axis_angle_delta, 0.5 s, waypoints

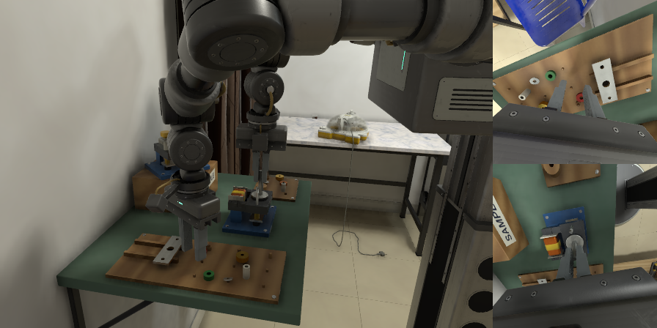R 403 38 120, 0 0 -100, -100 4 0, 7. L 517 237 45, 0 0 -100, 77 -64 0, 33. Base. Camera 365 804 435, 9 -93 -35, -99 -10 2

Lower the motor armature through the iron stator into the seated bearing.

right position: -0.1 0.0 -0.8; rotation: 0.04 1.00 -0.02 0.4; gripper: 0.0
left position: 0.0 0.0 0.0
base: 0.0 0.0 0.0
